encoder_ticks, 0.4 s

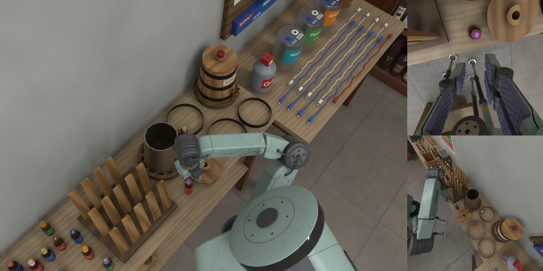R joints 62 121 -48 122 -43 108 65, 488 59 196, 3 -10 -99, 21 -97 11, 27. Torso joints 612. Base. Camera -31 331 1496, 44 -25 -86, -41 -91 6
2755,3428,1507,3433,1558,3277,2785,27,612,0,0,2048

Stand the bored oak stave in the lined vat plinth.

2755,3429,1507,3433,1559,3277,2786,27,612,-13,59,2022
